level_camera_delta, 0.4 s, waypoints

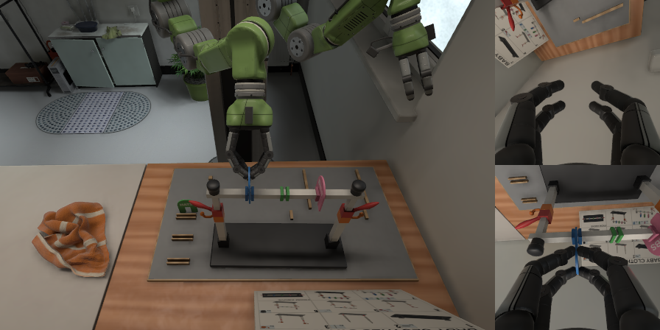R -3 436 364, -2 81 -58, 100 -1 -4, 0, tips 18 -8 145, 18 6 144, -18 7 144, -18 -7 144. L 412 379 572, 36 82 -45, 42 29 86, 40, tips 18 28 146, 18 -28 146, -18 -27 146, -18 28 146. Base. Camera 786, -1 75 66, 100 2 0

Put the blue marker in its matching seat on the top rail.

R500505500501500501500t500511494i500483491m500483491r500517491 L500499501500500500499t500500500i500500500m500501500r500500500 B500500500
